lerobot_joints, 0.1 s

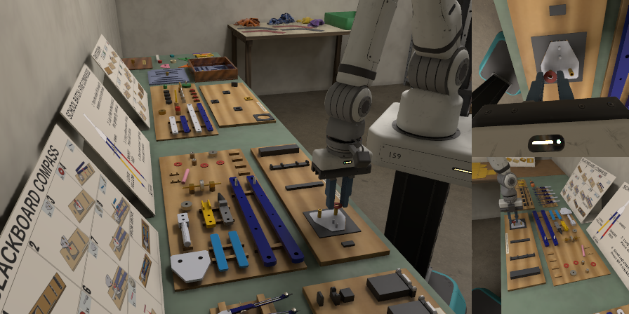R joints 15 28 133 1 19 118, 426 -96 45, 0 0 -100, 73 -69 0, 22. Torso joints 505. Base. Camera 1147 132 511, -74 -50 -44, -55 83 -1
{"j1.pos": 14.8, "j2.pos": 27.9, "j3.pos": 132.9, "j4.pos": 0.9, "j5.pos": 19.2, "j6.pos": 117.8, "grip.pos": 20, "t1.pos": 505.0, "forward.pos": 0.0, "left.pos": 0.0, "turn_left.pos": 0.0}

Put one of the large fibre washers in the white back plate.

{"j1.pos": 14.8, "j2.pos": 28.5, "j3.pos": 132.8, "j4.pos": 0.9, "j5.pos": 18.6, "j6.pos": 117.7, "grip.pos": 16, "t1.pos": 505.0, "forward.pos": 0.0, "left.pos": 0.0, "turn_left.pos": 0.0}
